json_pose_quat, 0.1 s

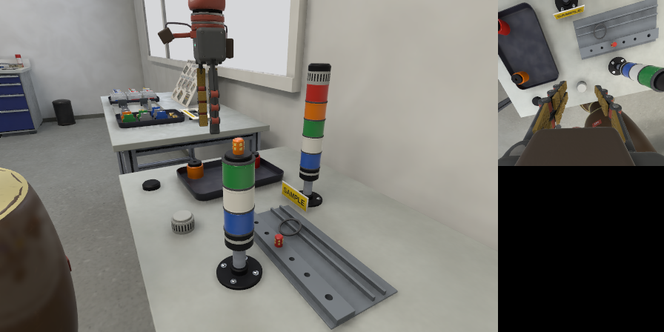R 506 -106 259, -1 0 -100, -56 -83 1, 60. Camera 93 -549 405, 71 58 -39, 64 -77 1
{"arm": {"position": [0.506, -0.106, 0.259], "rotation": [0.004, 0.956, -0.292, -0.006], "gripper": 0.060}}

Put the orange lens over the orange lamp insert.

{"arm": {"position": [0.533, -0.059, 0.232], "rotation": [-0.002, 0.956, -0.293, -0.003]}}
